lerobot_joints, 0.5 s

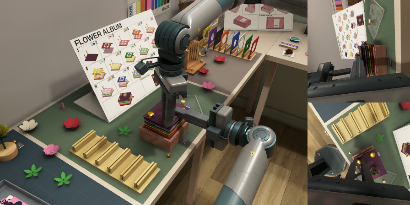R joints 95 18 -105 101 -88 76 31, 562 -18 102, 0 0 -100, 79 -61 0, 18. L joints 29 8 -80 115 -52 -88 -19, 558 -75 98, 99 -6 -10, -11 -1 -99, 0. Torso joints 698. Base. Camera 252 536 631, 44 -68 -59, -83 -56 2
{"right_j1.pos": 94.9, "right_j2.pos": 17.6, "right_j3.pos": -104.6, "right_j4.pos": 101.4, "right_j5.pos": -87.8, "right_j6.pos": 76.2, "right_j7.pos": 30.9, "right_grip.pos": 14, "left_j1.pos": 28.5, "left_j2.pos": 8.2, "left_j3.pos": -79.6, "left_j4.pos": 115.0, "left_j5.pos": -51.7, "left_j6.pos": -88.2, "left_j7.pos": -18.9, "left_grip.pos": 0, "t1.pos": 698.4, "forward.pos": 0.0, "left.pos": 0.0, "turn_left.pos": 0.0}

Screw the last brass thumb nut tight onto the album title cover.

{"right_j1.pos": 95.7, "right_j2.pos": 17.5, "right_j3.pos": -105.2, "right_j4.pos": 101.5, "right_j5.pos": -87.2, "right_j6.pos": 75.5, "right_j7.pos": 60.7, "right_grip.pos": 10, "left_j1.pos": 28.5, "left_j2.pos": 8.2, "left_j3.pos": -79.5, "left_j4.pos": 115.0, "left_j5.pos": -51.2, "left_j6.pos": -88.3, "left_j7.pos": -19.1, "left_grip.pos": 0, "t1.pos": 695.9, "forward.pos": 0.0, "left.pos": 0.0, "turn_left.pos": 0.0}
